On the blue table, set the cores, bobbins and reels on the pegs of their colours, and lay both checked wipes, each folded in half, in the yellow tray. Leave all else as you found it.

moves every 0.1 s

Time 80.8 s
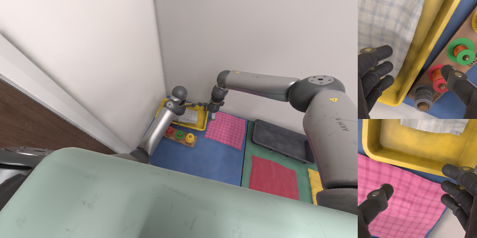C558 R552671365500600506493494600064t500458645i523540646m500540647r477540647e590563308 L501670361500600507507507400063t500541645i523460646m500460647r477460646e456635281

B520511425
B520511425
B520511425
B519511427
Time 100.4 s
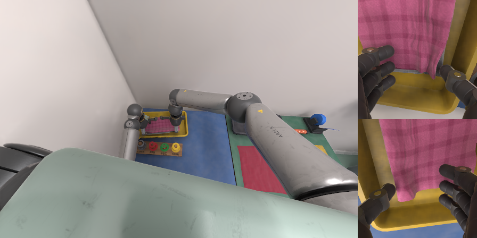C558 R496684352499599510494490599061t500460645i523538647m500538647r477538647e552580310 L444685349499599511506511401061t500540645i523461647m500462647r477462647e443640253

R502461500502500500500 L501466501501500500500m500498500
R508458491503500500500 L503459496503500500500
R516462480504500500500e534478505 L506458487504500500500
R526476468504500500500 L513470472505500500500
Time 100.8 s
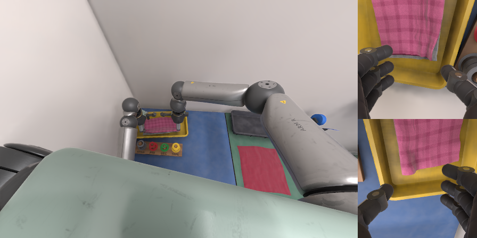C558 R500668347499599516494484599064t500458645i523540647m500539647r477539647e563571313 L446669346499599516506516401063t500541645i523460646m500460647r477460647e444640252

R533492459504500499500 L518486459505500500500
R534499457504500499500 L519496455504500499500
R532500460503500500500 L518499458503500499500
R523500471502500500500e525499494 L513500470502500500500
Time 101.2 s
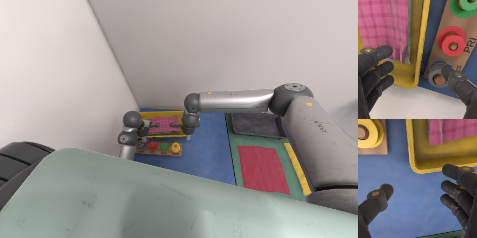C558 R514667332500598521494479598064t500458645i523540647m500539647r477539647e580572311 L453667329500598521506521403063t500541645i523460646m500460647r477460647e439638234

R516501480 L508501481502500500500
R507500490 L504500491
hold
L500499499
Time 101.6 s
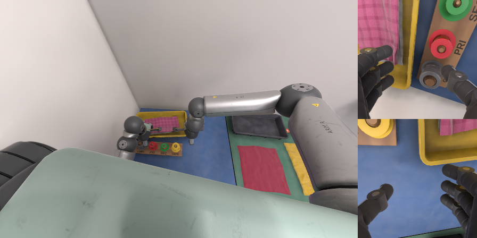C558 R517667328500598522494478597064t500458645i523540647m500539647r477539647e584571309 L455667326500597523506523403063t500541645i523460646m500460647r477460647e435636228

hold
hold
hold
hold
R500500500
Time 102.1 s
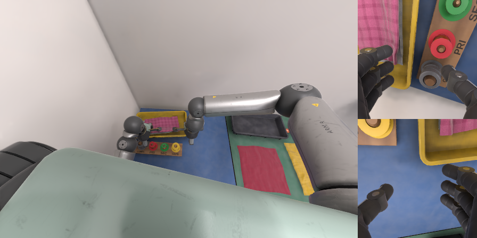C558 R516667328500598521494479597064t500458645i523540647m500539647r477539647e584571310 L455667326500597523506523403063t500541645i523460646m500460647r477460647e436636228

hold
hold
hold
hold
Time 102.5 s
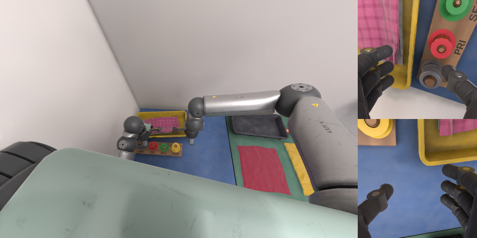C558 R516668328500598521494479597064t500458645i523540647m500539647r477539647e584571309 L455667326500597523506523403063t500541645i523460646m500460647r477460647e436636228

hold
R500499499
hold
hold
